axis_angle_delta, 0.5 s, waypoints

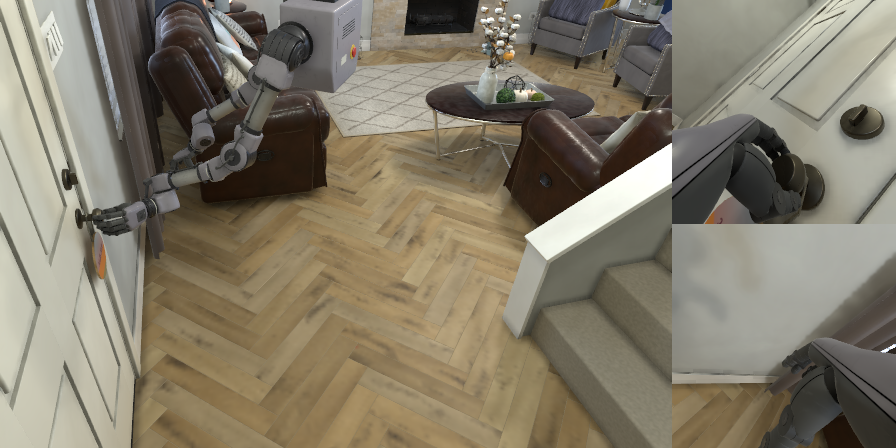R 568 65 727, 0 0 -100, 100 0 0, 96, tips 15 -12 123, 26 105 124, 5 106 125, -16 106 122, -40 102 103. L 499 598 891, 82 58 0, 56 -79 -23, 43, tips 13 -19 124, 23 -76 125, 5 -76 126, -13 -68 122, -33 -69 109. Base. Camera -577 1555 1820, 25 -77 -59, -94 -33 4

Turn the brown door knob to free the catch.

right position: -0.1 0.0 0.0
left position: -0.1 0.0 -0.1; rotation: -0.82 -0.57 -0.01 45.0; gripper: 2.8; thumb: 0.8 -4.3 -1.7; index: -0.2 2.7 -0.8; middle: 0.0 1.9 -0.5; ring: 0.0 -0.1 0.0; little: 0.0 0.1 0.0
base: 0.0 0.0 0.0
